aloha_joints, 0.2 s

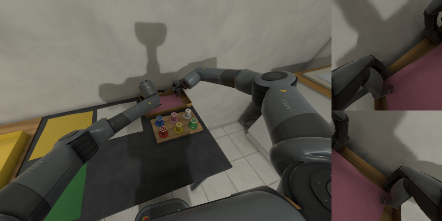R joints 74 52 -91 57 -98 26 -154, 748 -223 15, 13 1 -99, 99 10 13, 25, tips 16 26 124, 25 67 125, 6 67 124, -13 40 66. L joints 59 12 -62 60 14 -65 72, 727 -29 20, 14 2 -99, -98 -10 -14, 24, tips 17 -27 123, 25 -67 125, 6 -67 124, -13 -40 66. Torso joints 617. Base. Head -12 48. Camera 127 -16 554, 65 -14 -74, -21 -98 0
[1.027, 0.211, -1.074, 1.055, 0.251, -1.137, 1.265, 0.25, 0.017, -0.027, 0.123, 0.025, -0.067, 0.125, 0.006, -0.067, 0.124, -0.013, -0.040, 0.066, 1.298, 0.910, -1.593, 0.999, -1.713, 0.456, -2.686, 0.26, 0.016, 0.026, 0.124, 0.025, 0.067, 0.125, 0.006, 0.067, 0.124, -0.013, 0.040, 0.066, 0.617, 0.000, 0.000, 0.000, -0.208, 0.839]

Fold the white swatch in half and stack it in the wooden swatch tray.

[1.043, 0.225, -1.083, 1.076, 0.282, -1.157, 1.263, 0.25, 0.017, -0.027, 0.123, 0.025, -0.068, 0.124, 0.006, -0.067, 0.124, -0.013, -0.041, 0.066, 1.311, 0.925, -1.593, 1.021, -1.717, 0.468, -2.677, 0.26, 0.016, 0.026, 0.124, 0.025, 0.067, 0.125, 0.006, 0.067, 0.124, -0.013, 0.041, 0.067, 0.618, 0.000, 0.000, 0.000, -0.207, 0.839]
